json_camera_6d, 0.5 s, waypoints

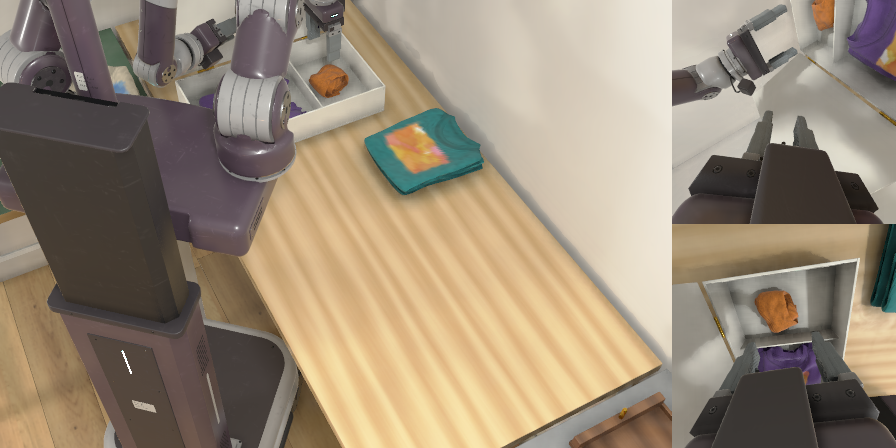R -28 -396 1829, 0 63 78, 50 67 -54, 76. L -213 -398 1698, 55 -47 69, -61 33 72, 32. Base. Camera 1313, 0 -63 -78
{"right": {"position": [-0.028, -0.396, 1.829], "rotation": [0.864, -0.390, 0.318, 0.503, 0.671, -0.544], "gripper": 0.076}, "left": {"position": [-0.213, -0.398, 1.698], "rotation": [0.565, 0.818, 0.108, -0.614, 0.330, 0.717], "gripper": 0.032}, "base": [0.000, 0.000, 0.000]}

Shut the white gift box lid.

{"right": {"position": [-0.028, -0.396, 1.829], "rotation": [0.864, -0.390, 0.317, 0.503, 0.671, -0.544], "gripper": 0.076}, "left": {"position": [-0.292, -0.412, 1.713], "rotation": [0.960, 0.041, -0.276, 0.027, 0.971, 0.236], "gripper": 0.032}, "base": [0.000, 0.000, 0.000]}
